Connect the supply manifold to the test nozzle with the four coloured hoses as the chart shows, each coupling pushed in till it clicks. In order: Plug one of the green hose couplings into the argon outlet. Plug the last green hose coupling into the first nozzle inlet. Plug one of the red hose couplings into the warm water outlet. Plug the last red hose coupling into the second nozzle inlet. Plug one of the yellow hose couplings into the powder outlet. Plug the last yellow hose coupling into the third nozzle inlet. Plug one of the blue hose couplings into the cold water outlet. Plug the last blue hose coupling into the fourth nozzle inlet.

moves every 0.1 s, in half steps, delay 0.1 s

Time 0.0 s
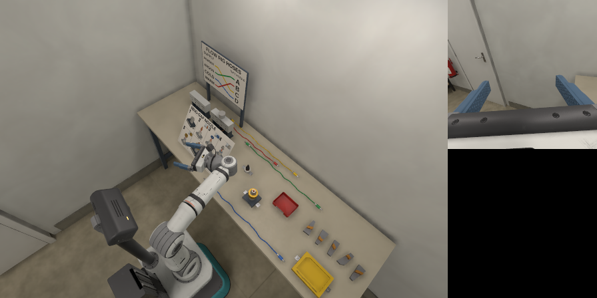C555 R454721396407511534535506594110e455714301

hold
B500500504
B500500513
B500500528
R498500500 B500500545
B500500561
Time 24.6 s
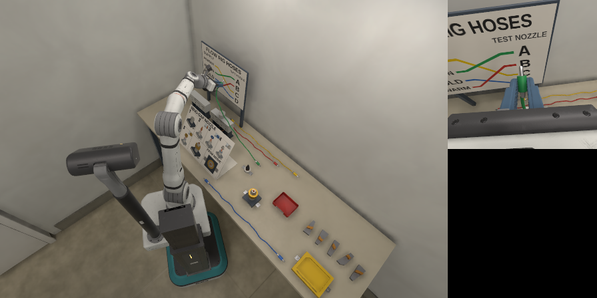C555 R496730526565555553563499422014e447678404

R431594561488494514500
R433602555480498520500
R438608547470500528500
R440612537462500538500
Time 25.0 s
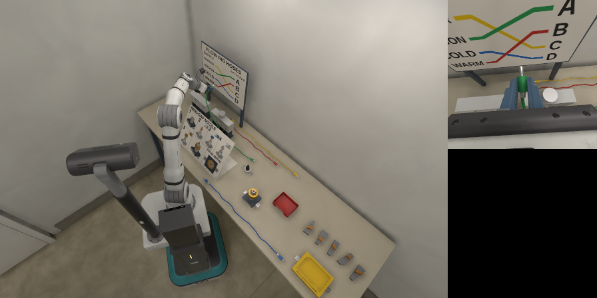C555 R481751539556568548566499425014e445685421

R438612531460500546500
R432604539466498542500
R425594551476496532500
R421584557484498520500
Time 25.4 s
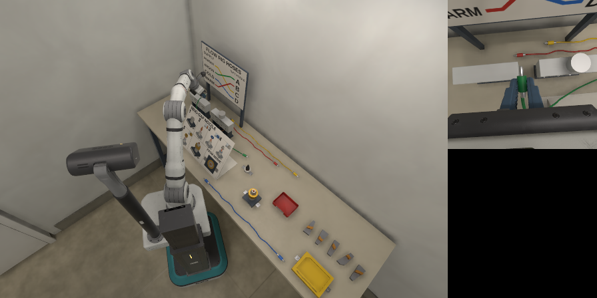C555 R467775548532591526566498425014e445700442

R423572559488500514500
R433558553494500510500
R446548545498500506500
R460534534500500504500
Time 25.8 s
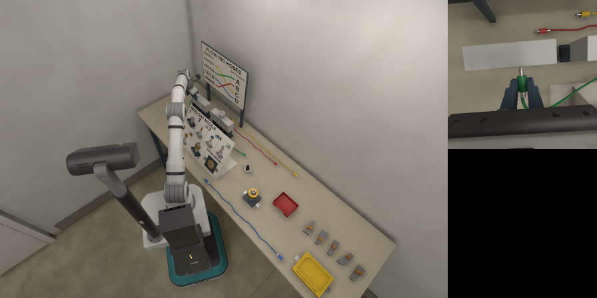C555 R450791560520597516567498426014e441720458

R470524524500500504500
R486510512
hold
hold
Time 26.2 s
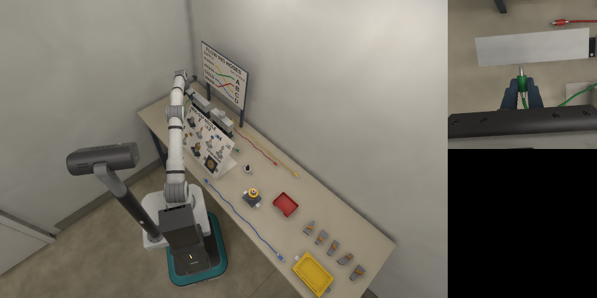C555 R444797566518597516567500426014e438730464

hold
hold
R500500500
hold
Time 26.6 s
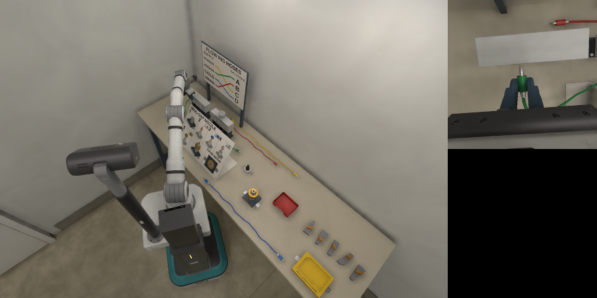C555 R444797566518597516567500426014e438730464

R500504500
R498516498
R498532498
R496540498502500498500
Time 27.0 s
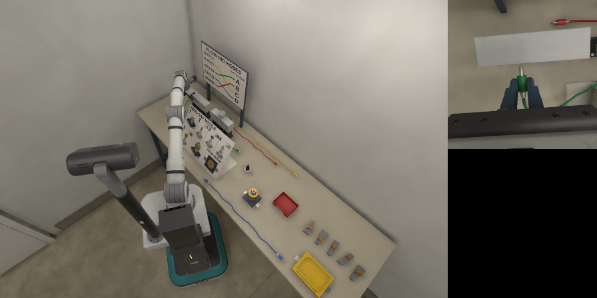C555 R444798566518597516567500426014e438730464

R496540498
R498536500504500496500
R500536502506500494500
R500532502506500494500
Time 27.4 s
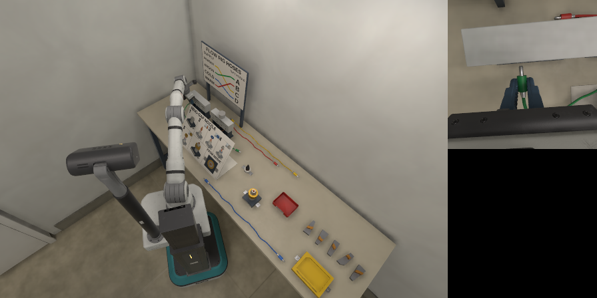C555 R443807566520596517567500426014e437731464

R500524500504500496500
R504512500
R506504502502500500500
R508500506
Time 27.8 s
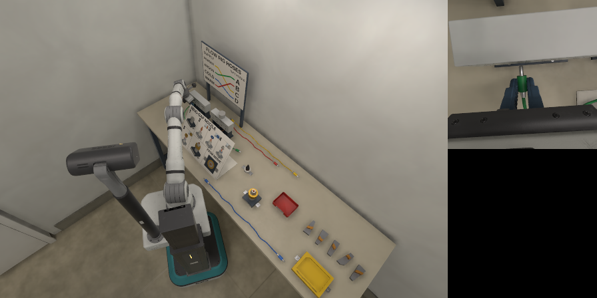C555 R443813566523595520567500426014e437731465

R508498508
R510498510
R512500510
R514500510
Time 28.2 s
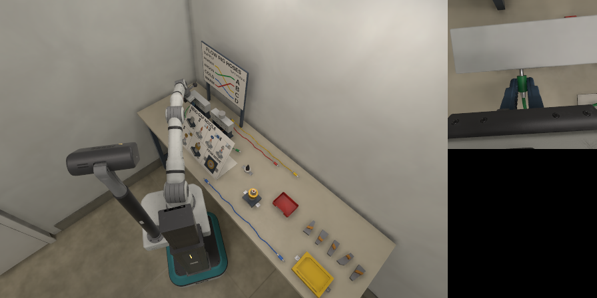C555 R445813568523595521567500426014e437733465

R516500512
R518500514
R520500516
hold
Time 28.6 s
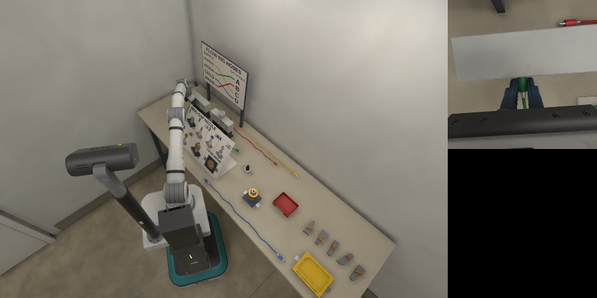C555 R447813569522595520567500426014e439736467

hold
R510500506
R504500502
R502500498
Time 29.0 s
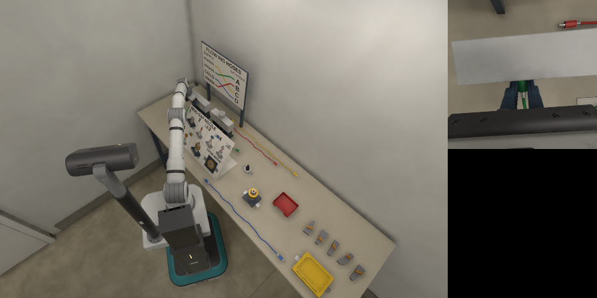C555 R447813569522596520567500426014e439737467

R498500496
hold
R498500496
hold
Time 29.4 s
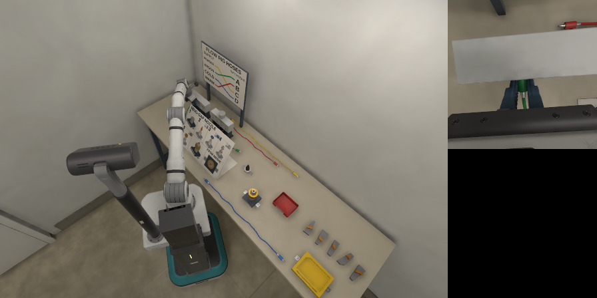C555 R447813569523595521567500426014e438735466

hold
R498500496498500500521
hold
hold
hold
